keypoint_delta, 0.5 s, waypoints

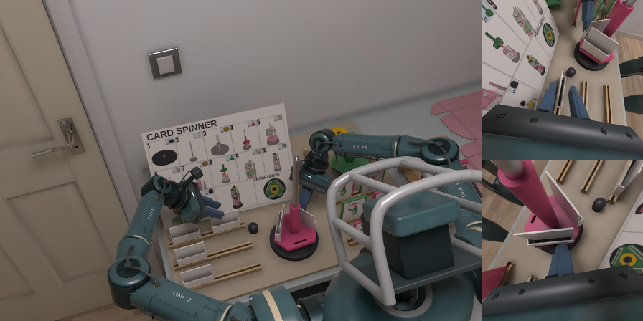R 107 1118 861, -28 86 -41, -83 0 56, 0. L -133 1084 839, 68 71 21, 28 1 -96, 25. Base. Camera 1202, -4 73 69, 100 6 0

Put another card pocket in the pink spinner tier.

R552490499463488499462487512 L509540503492501524506501477 B500500500
